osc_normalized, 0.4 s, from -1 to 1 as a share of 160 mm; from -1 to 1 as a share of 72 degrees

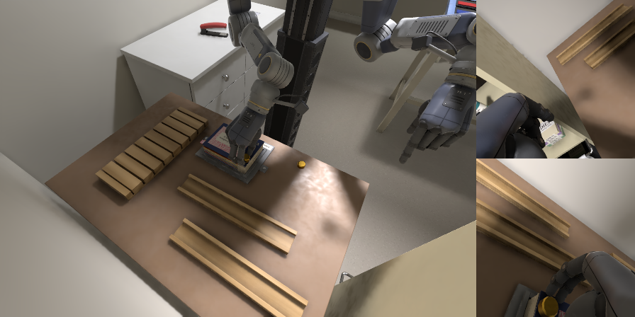R 421 151 70, 4 0 -100, 100 -2 4, 25, tips 15 26 125, 24 67 125, 6 66 125, -10 43 56, -22 42 51. L 230 469 190, 0 -1 -100, -99 -11 0, 63, tips 15 7 124, 15 -99 126, 6 -44 74, -10 -40 66, -21 -39 59. Base. Camera 742 383 571, -48 -38 -79, -64 77 1

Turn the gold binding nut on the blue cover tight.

[0.001, 0.004, 0.002, 0.002, 0.001, 0.599, 0.44, 0.000, 0.000, 0.000, 0.000, 0.006, 0.006, 0.000, 0.011, 0.000, 0.002, -0.016, 0.039, 0.001, -0.008, 0.030, 0.000, 0.000, 0.000, 0.000, 0.000, 0.000, -0.31, 0.000, 0.000, 0.000, 0.000, 0.000, 0.000, 0.000, 0.000, 0.000, 0.000, 0.000, 0.000, 0.000, 0.000, 0.000, 0.000, 0.000, 0.000]
